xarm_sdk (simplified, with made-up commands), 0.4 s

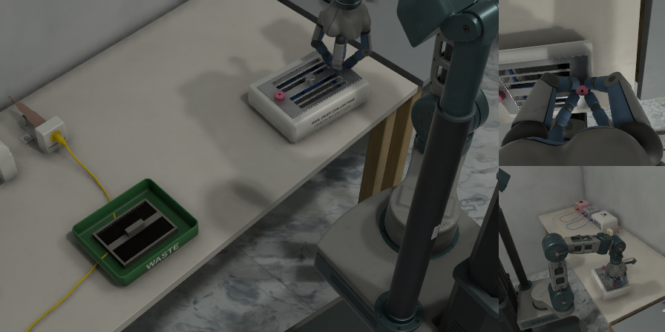R 456 -111 82, 0 1 -100, -75 -66 -1, 20, tips 0 -19 157, 20 0 157, 0 20 157, -20 0 157. Camera -535 851 1290, 53 -39 -75, -58 -81 1
arm.set_servo_cartesian([455.5, -111.1, 82.1, -179.6, 0.1, -48.4])
arm.set_gripper_position(109)
arm.move_thumb(0.0, -19.0, 157.4)
arm.move_index(19.9, 0.0, 156.9)
arm.move_middle(0.0, 20.5, 157.1)
arm.move_ring(-19.7, 0.0, 156.8)

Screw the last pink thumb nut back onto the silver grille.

arm.set_servo_cartesian([444.4, -108.2, 123.1, -179.6, 0.1, -48.3])
arm.set_gripper_position(435)
arm.move_thumb(0.0, -53.1, 156.4)
arm.move_index(52.9, 0.0, 156.8)
arm.move_middle(0.0, 52.9, 157.0)
arm.move_ring(-52.8, 0.0, 156.7)
